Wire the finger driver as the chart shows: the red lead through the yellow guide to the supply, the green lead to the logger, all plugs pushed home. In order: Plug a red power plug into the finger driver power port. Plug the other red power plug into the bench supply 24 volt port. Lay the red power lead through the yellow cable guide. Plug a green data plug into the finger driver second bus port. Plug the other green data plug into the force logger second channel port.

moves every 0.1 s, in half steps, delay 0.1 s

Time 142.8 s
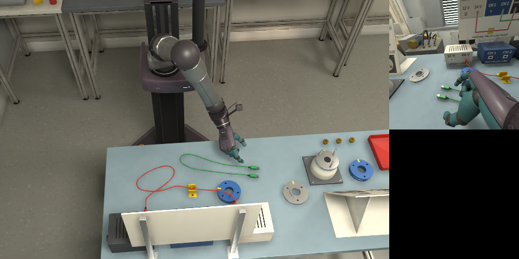C554 R552848475564576487479500402046t514505622i515588623m506544574r490540566l479539560e493730495

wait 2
Ri500501500
Rt501496502i500505502
Rt501490502i500510502
Rt501487501i500514500
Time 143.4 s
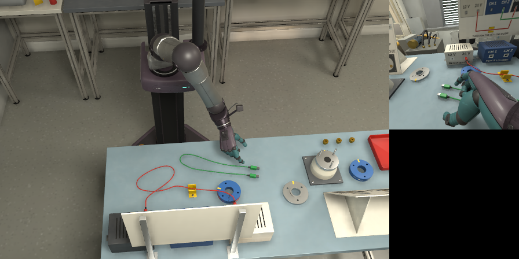C554 R552849475564576487479500402051t514502623i515593624m506544574r490540566l479539560e493731494

Rt500488500i500508500
Rt500492499i500506499
hold
hold
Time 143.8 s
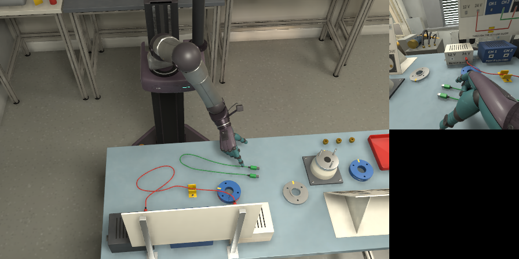C554 R552849475564576487479500402072t515488623i515605624m506544574r490540566l479539560e493731494

hold
R517516486500498500500t500512502i500489502
R534534471500496500500
R545552460500494500500t500514501i500486501
R541556461500494500500t500510500i500489500
R532552472t500509499i500490499
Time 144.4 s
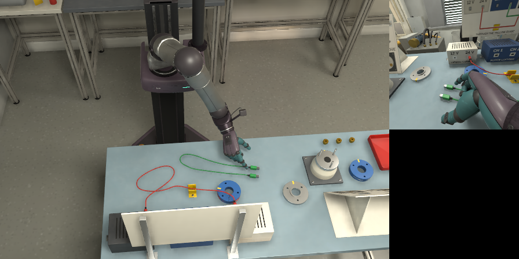C554 R558855470564576488481500402050t515502625i515591626m506544574r490540566l479539560e497738491

R520544483t500510500i500490500
R511536492500498500500t500511500i500489500
R503530498t500511500i499488500
R501530504t500509500i498489500
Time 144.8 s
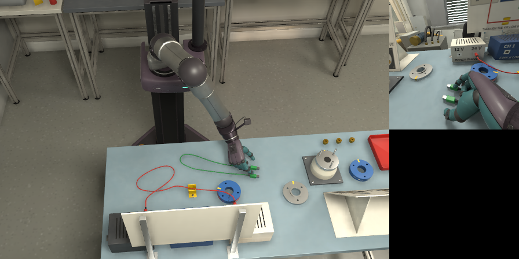C554 R561860466565575488483499402034t515513625i516579625m506544574r490540566l479539560e499743489

Rt500509500i498490500
Rt500499500i498499500
R504528512t501504499i499493499m500500499r500500499l500500499
Rt501508498i499487498m500500497r500500497l501500497
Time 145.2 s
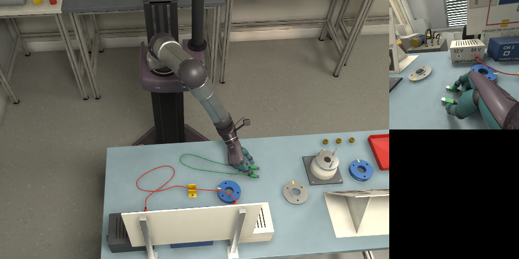C554 R561861465565575486483496402022t515522625i518575626m506544574r490540566l479539560e499745488

Rt501511498i498485498
Rm500500497r500500497l501500497
Rt500505499i499493499m500500497r500500497l500500498
Rt499504499i500495499m500500497r500500497l500500498
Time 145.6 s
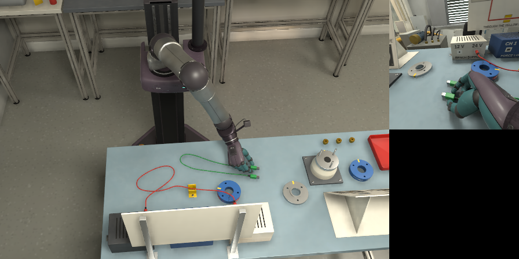C554 R562864467564576488483499401006t517532623i516562624m506544571r490540563l479539557e500747488

Rt499504499i500495499m500500497r500500497l500500498
R497498502500500500500t499500500i500499500m500500497r500500497l500501498
R497498502t498497501i499502501m500500497r500501498l500501498
Rt499498501m500500499l500501499
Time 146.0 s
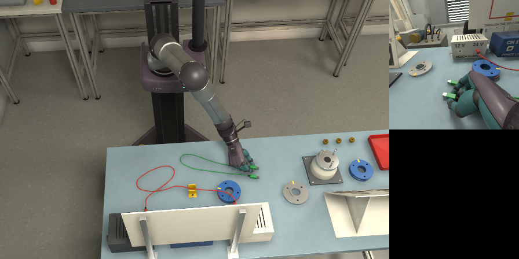C554 R562864467565576490484500401003t517533622i516559623m506544567r490540559l479540554e500747487

Rt499498501i499503501m500500501r500501501l500500501
Rt499503500i500498500m500500503l500500502
Rt499508498i501492498m500500501l500500501
Rt500515495i502485495m500500499r499501499l500500499
Rt501518494i503483493m500500497r499501498l500501498
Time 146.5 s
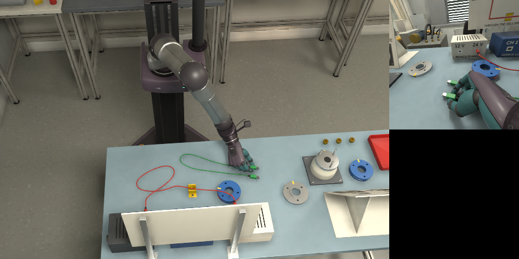C554 R562864467564576489484500401003t516534623i516559624m506544567r490541560l478540554e499746487

Rt501520492i503482492r500501498
Rt501517494i503484494m500501498r500501498l500501498
Rt501519492i503482492m500501498r500501498
Rt501516494i503484493
Rt501519493i504482492
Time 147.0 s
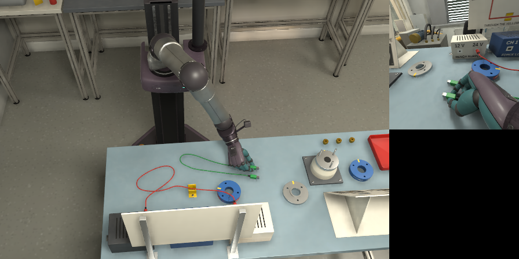C554 R562864467564576489484500401001t517535623i516557624m506545564r490543557l478542551e499746487

Rt500512496i502488496
R498494501t499506498i499494498
R498488501t500508497i498491496
R498476501t500506498i500493497
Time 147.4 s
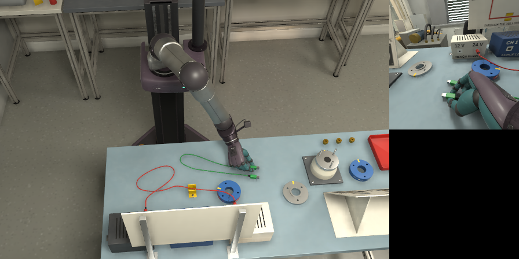C554 R562864467564576489484500401002t516535623i517558624m506545563r490543556l478542551e499746487

R498462501t501508498i501491497
R498448501
R498436501t501509498
R500442503
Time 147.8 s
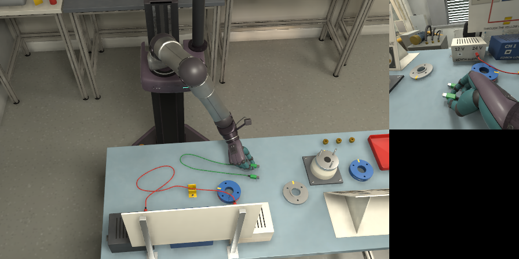C554 R562859467564576489483500401002t516535623i516558624m506545563r490543556l478542551e498742489

R500462503
hold
hold
R498498501
